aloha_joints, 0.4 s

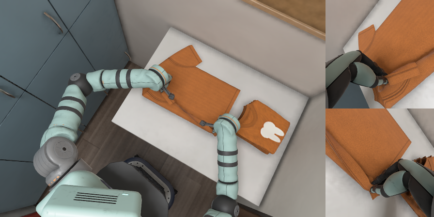R joints 53 17 -31 82 73 -122 73, 527 -77 28, -40 -8 -91, 90 17 -41, 0, tips 13 30 105, 18 42 106, 4 41 105. L joints 51 46 -37 104 90 -121 102, 504 197 81, -33 -6 -94, -93 -18 33, 0, tips 11 -32 105, 17 -41 105, 3 -41 105. Torso joints 233. Base. Camera 248 -25 1146, 17 15 -97, 66 -75 0
[0.893, 0.804, -0.642, 1.823, 1.566, -2.119, 1.787, 0.00, 0.011, -0.032, 0.105, 0.017, -0.041, 0.105, 0.003, -0.041, 0.105, 0.918, 0.302, -0.538, 1.434, 1.281, -2.121, 1.276, 0.00, 0.013, 0.030, 0.105, 0.018, 0.042, 0.106, 0.004, 0.041, 0.105, 0.233, 0.000, 0.000, 0.000]

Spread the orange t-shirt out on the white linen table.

[0.947, 0.717, -0.636, 1.537, 1.565, -2.055, 1.590, 0.00, 0.017, -0.068, 0.085, 0.015, -0.019, 0.093, 0.004, -0.031, 0.099, 1.009, 0.258, -0.525, 1.234, 1.372, -2.175, 1.252, 0.00, 0.018, 0.067, 0.085, 0.015, 0.020, 0.093, 0.004, 0.029, 0.098, 0.233, 0.000, 0.000, 0.000]
